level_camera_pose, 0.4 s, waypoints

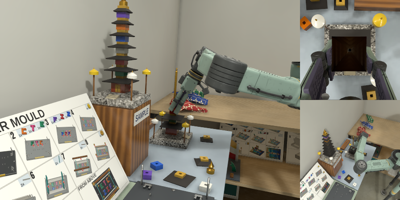R 127 273 1153, -42 90 13, 30 0 95, 44. Base. Camera 427, 1 21 98, 100 -5 0
R532568538458590513530500595044 B500500500

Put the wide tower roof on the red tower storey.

R539566532 B499500500
